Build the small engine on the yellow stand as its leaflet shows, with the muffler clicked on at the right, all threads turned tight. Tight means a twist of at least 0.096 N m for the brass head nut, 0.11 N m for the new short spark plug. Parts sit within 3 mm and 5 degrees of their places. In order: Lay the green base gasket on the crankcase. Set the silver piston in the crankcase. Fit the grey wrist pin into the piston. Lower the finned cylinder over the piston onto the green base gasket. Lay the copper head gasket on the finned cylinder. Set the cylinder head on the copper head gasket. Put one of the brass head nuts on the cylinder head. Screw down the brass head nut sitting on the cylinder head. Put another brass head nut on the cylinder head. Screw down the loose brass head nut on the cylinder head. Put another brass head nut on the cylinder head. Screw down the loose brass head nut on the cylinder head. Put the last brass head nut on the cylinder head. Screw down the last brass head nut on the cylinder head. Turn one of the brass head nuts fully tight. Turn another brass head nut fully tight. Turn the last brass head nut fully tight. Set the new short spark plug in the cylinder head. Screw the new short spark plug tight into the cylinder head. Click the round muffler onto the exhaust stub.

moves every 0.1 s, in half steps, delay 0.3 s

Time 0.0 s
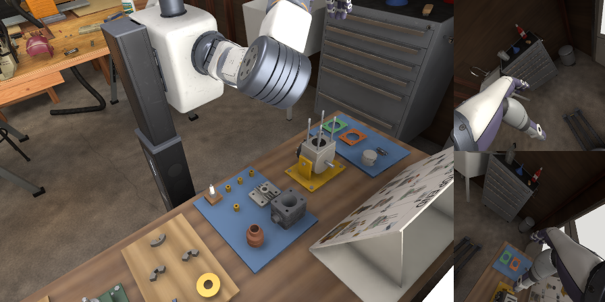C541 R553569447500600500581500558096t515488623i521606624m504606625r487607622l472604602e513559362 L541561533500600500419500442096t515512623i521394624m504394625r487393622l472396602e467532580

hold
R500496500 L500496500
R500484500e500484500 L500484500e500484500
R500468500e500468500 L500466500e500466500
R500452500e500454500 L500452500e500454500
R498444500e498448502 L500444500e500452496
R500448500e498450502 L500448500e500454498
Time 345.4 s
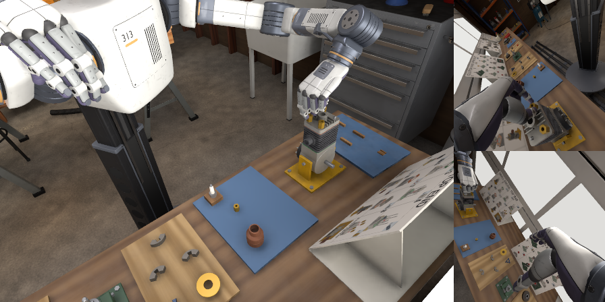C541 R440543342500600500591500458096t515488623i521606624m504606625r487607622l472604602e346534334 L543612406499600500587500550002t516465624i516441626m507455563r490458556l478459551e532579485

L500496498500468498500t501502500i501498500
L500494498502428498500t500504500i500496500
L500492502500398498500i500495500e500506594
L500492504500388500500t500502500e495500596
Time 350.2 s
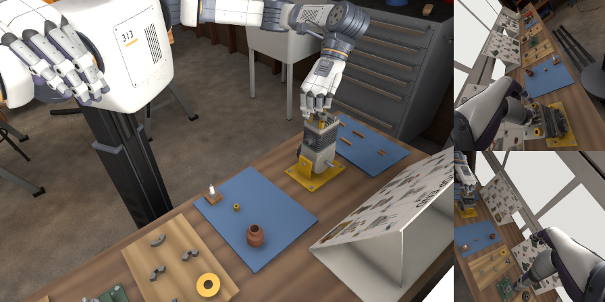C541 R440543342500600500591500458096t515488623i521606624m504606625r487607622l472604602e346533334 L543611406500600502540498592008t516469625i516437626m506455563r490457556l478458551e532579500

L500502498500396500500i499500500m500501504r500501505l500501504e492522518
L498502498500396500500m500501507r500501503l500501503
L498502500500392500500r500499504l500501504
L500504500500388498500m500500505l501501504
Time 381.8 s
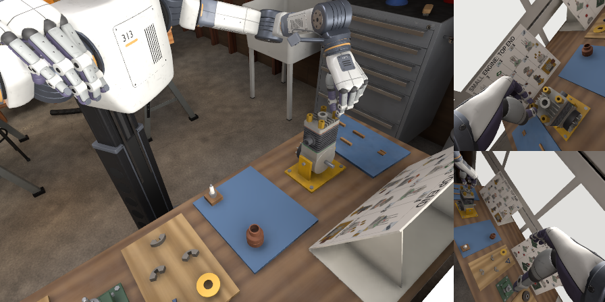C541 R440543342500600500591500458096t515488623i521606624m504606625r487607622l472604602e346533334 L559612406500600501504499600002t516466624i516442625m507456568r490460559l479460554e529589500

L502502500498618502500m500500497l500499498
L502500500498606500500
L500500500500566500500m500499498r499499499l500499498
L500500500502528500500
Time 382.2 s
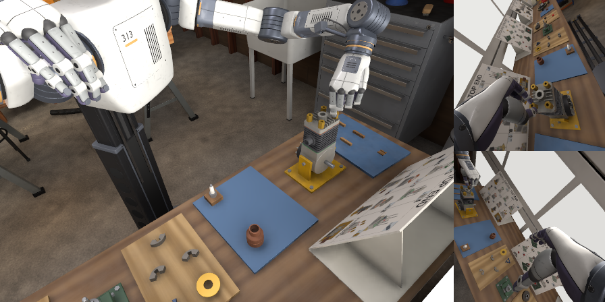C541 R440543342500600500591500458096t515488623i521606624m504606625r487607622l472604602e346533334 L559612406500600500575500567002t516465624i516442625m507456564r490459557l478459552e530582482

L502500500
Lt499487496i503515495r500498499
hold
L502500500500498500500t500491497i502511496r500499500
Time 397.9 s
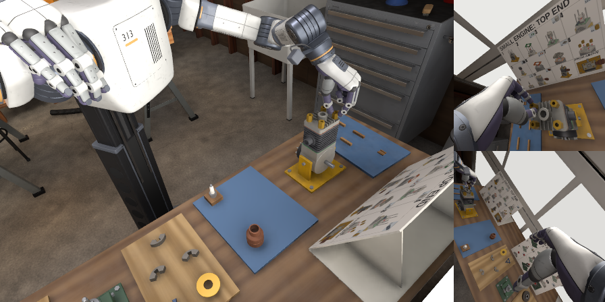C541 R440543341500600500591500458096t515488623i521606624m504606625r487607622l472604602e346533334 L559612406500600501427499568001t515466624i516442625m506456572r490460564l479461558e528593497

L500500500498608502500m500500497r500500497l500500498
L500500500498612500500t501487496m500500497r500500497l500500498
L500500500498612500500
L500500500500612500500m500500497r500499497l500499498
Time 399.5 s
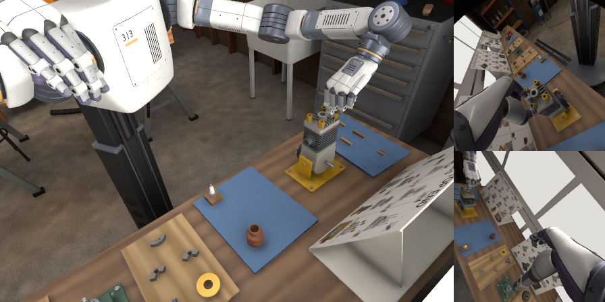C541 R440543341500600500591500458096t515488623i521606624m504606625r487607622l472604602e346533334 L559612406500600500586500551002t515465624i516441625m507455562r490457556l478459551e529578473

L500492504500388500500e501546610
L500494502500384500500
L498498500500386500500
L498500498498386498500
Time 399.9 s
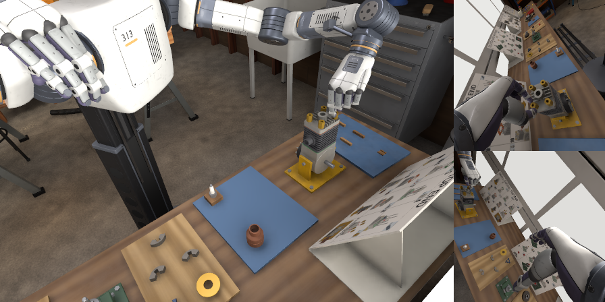C541 R440543341500600500591500458096t515488623i521606624m504606625r487607622l472604602e346533334 L559611406500600501548499588007t515468624i516438625m507455562r490458556l478459551e530586489

L498502498498390498500i499499500m500502503r500502503l500500503
L498502498498390500500t500501500m500501507r500502506l500501503
L500504498500388500500m500501505r500501505l500501504
L500506498500386500500m500500508r500500503l501501504
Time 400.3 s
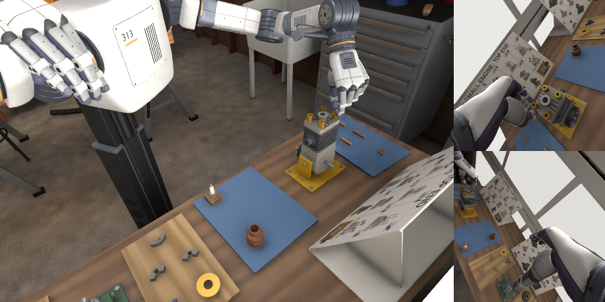C541 R440543341500600500591500458096t515488623i521606624m504606625r487607622l472604602e346533334 L559611406500600501471499596008t515469624i516437625m507456563r490458557l478459552e529590502

L502504498500418500500r500500502l500500503
L502502498500464500500r500500502l500500502
Lr500500502l500500502
Lr500500502
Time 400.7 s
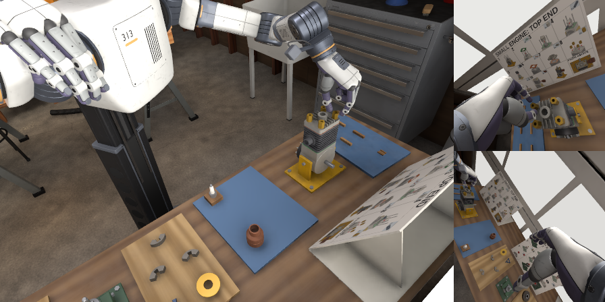C541 R440543341500600500591500458096t515488623i521606624m504606625r487607622l472604602e346533334 L559611406500600500415500553008t515470624i515436625m507457572r490460562l478460557e528591497

Lr500500502
Lm500499501r500500502l501501501
Lt500496500i500505500
L498504500
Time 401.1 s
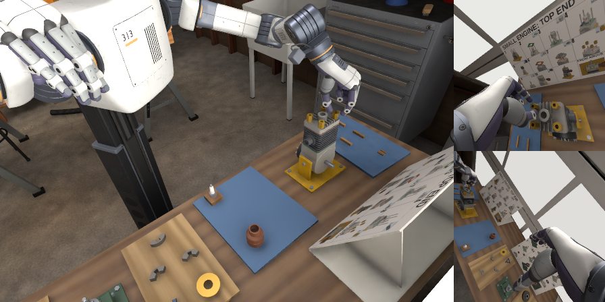C541 R440543342500600500591500458096t515488623i521606624m504606625r487607622l472604602e346533334 L559611406500600500413500550008t515470624i515436625m507457573r490460565l478460559e528591496

L498506500i500505500
L500504502500502500500t501502500i501505500
L500502500500504500500t501498499i501504498
L500502500500506500500t501492498i502509497m500500497r500500498l500500498
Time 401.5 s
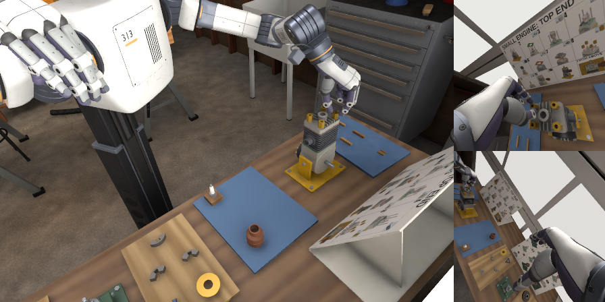C541 R440543341500600500591500458096t515488623i521606624m504606625r487607622l472604602e346533334 L559612406500600500414500550004t515467624i516440626m507456574r490460566l479461560e528592496

L498502500500524500500t501486496i502513495r500500497
L498500500500564500500i502513495m500500497r500500497l501500497
L500500502500598502500i502514495m500500497r500500497
L500500502500610502500m500500497r500500497l501499497
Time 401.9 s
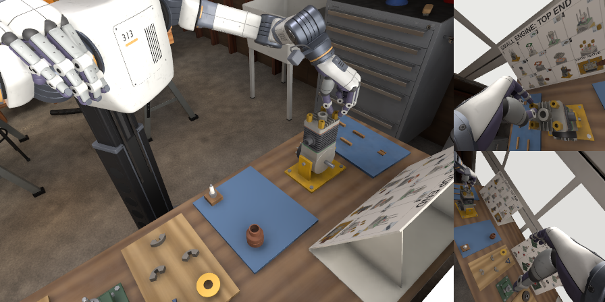C541 R440543341500600500591500458096t515488623i521606624m504606625r487607622l472604602e346533334 L559612406500600500418500557002t515466624i516442625m507456572r490460564l479461558e528592498

L500500500498610500500i502514495m500500497r500500497
L500500500498610500500m500500497r500500497l500500498
L500500500498610502500m500500497r500500497l500500498
L500500500500612502500
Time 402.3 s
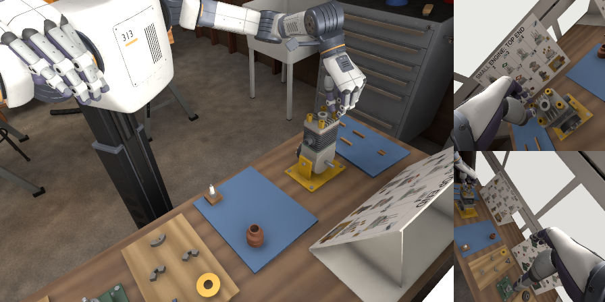C541 R440543341500600500591500458096t515488623i521606624m504606625r487607622l472604602e346533334 L559612406500600501485499599002t515466624i516442625m507456568r490460560l479460554e529590502

L500500500500616500500m500500497r500499498l500499498
L500500500498616500500
L500500500498606500500
L500498500500564500500m500499498r499499499l500499499
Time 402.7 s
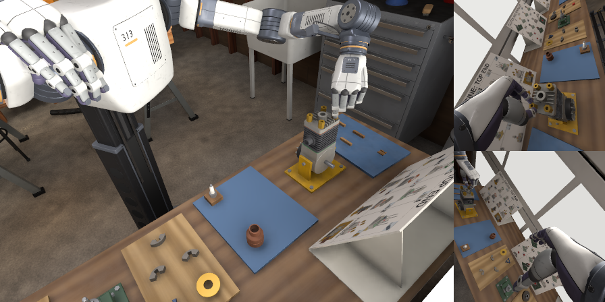C541 R440543341500600500591500458096t515488623i521606624m504606625r487607622l472604602e346533334 L559612406500600501552499586002t515466624i516442625m507456565r491460558l479460552e530585488

L500498502500526500500
L502500502
Lt501487496r500498499
hold
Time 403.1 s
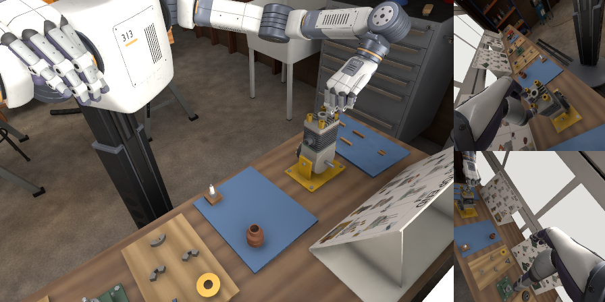C541 R440543341500600500591500458096t515488623i521606624m504606625r487607622l472604602e346533334 L558612405499600500586501550003t516466624i516442625m507455563r490459556l478459551e530578474

L502498500502498498500t501491498i502509497r500499500
L502498502502494498500t500498499i500503499r500501500
L502496502500482500500t500502500i500499500
L502494502500444500500t500504500i500497500r500501500
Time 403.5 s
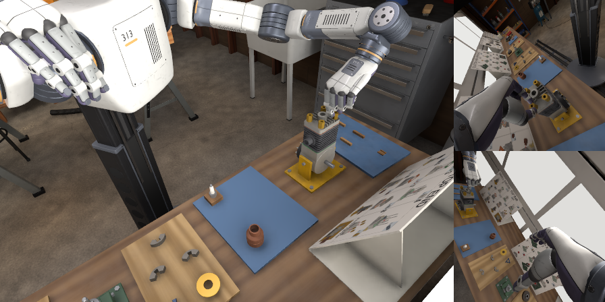C541 R440543341500600500591500458096t515488623i521606624m504606625r487607622l472604602e346533334 L559612405500600500586500550003t515466624i516442625m507455563r490457556l478458551e530578473

L502492502500408500500i500498500e505540602
L500494504500386500500t500501500
L498496502500384500500
L498498498498384500500
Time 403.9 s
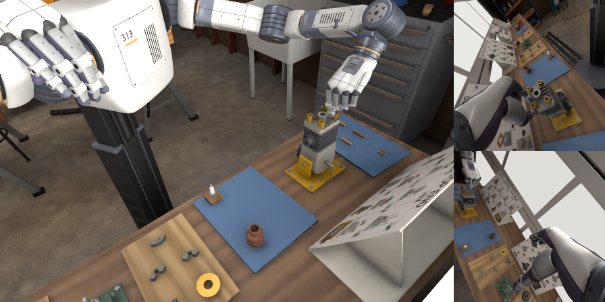C541 R440543341500600500591500458096t515488623i521606624m504606625r487607622l472604602e346533334 L559611406500600501555499583008t515470624i516438626m507455562r490458556l478458551e531583484

L498500496498388498500i500500499e489528554
L498502498500388498500i500499499m500501503r500501502l500501502e487532526
L500502498500388500500m500500504r500501506l500501503
L500504498498386500500t500501500i500498500m499501508l500502506
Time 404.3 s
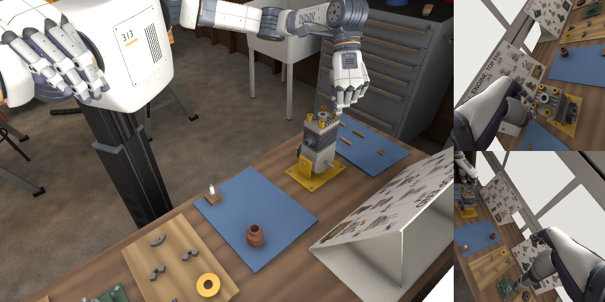C541 R440543342500600500591500458096t515488623i521606624m504606625r487607622l472604602e346533334 L559611406500600501478499598008t515469624i516439625m507455563r490458556l478459551e529589501

L500506498500390500500m499500505
L500504500500426498500m499499504r500500502l500500503
L502500498500468498500m500500502r500500502l501500502
L502502500502492500500i499500501m500500502r500500502
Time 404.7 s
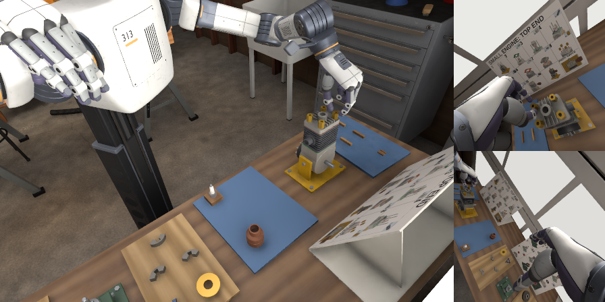C541 R440543342500600500591500458096t515488623i521606624m504606625r487607622l472604602e346533334 L559611406499600500417500556009t515470624i516436625m506456570r490459562l478461557e528593498

Lm500500502r500500502l500500502
L500500502m500500502r500500502l500500501
Lt500497501i501506500m500501502l500500501
L500502500500502500500i501507500
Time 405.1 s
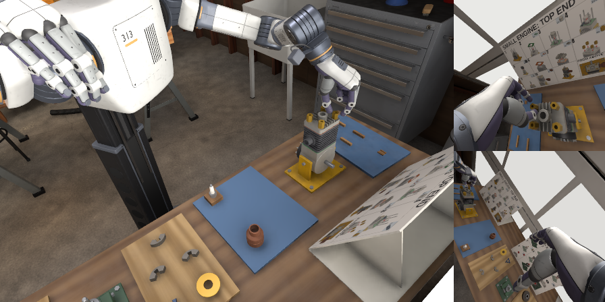C541 R440543342500600500591500458096t515488623i521606624m504606625r487607622l472604602e346533334 L559612406500600500413500549009t515470624i515436626m506456572r490459565l478461559e528593495

L500504500t500496500i501507499
L500504502500502500500t500494500i501507500
L500504502500504500500t500495498i501506498
L498504500500506500500t500490497i501511496m500500498r500500498l500500498
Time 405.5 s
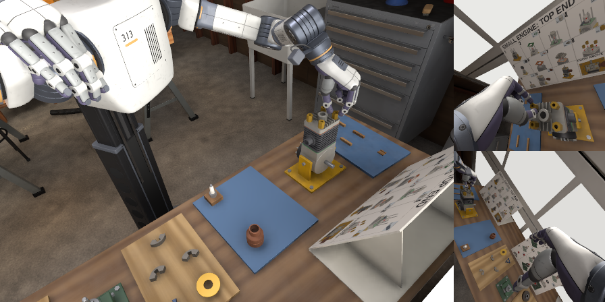C541 R440543341500600500591500458096t515488623i521606624m504606625r487607622l472604602e346533334 L559612406500600500413500550004t515468625i516441626m506456574r490459566l479461560e528593496

L498504500500512500500t501485495i503516493m500500497r500500497l501500497
L500502500500548500500i503516494m500500497
L500502502500586502500t501486495m500500497r500500497l501499497
L500502502500608502500m500500497r500500497
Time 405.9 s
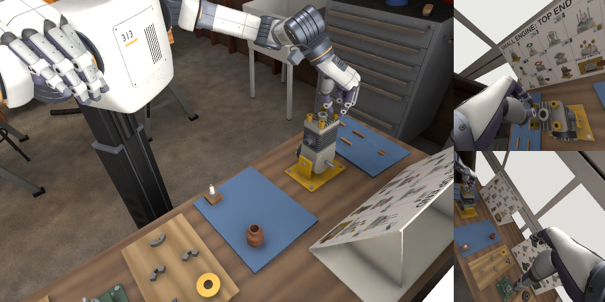C541 R440543341500600500591500458096t515488623i521606624m504606625r487607622l472604602e346533334 L559612406500600500416500554002t515466624i516442626m506456572r490459564l479461558e528593497

L500500502500610500500t502487496m500500497l500500498
L500500500498612500500t502488496m500500497r500500497l500500498
L500500500498610502500
L500502500500610502500m500500497r500499497l500499498
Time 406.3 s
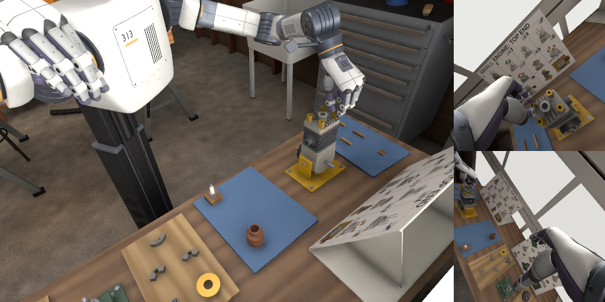C541 R440543342500600500591500458096t515488623i521606624m504606625r487607622l472604602e346533334 L559612406500600501468499595001t515465624i517442626m506456568r490460560l479460555e528591502

L500502500500614500500
L500502500500616500500m500500497l500499498
L500500500500616500500m500499498r499499499
L500500502500582500500
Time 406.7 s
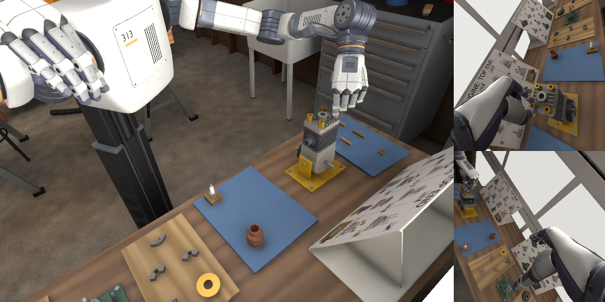C541 R440543342500600500591500458096t515488623i521606624m504606625r487607622l472604602e346533334 L559612406500600501544499590001t515465624i517442626m506456565r491459557l479459552e530587490

L500500502500540500500
hold
hold
L502498502500496500500t502488496i501514495r500499499
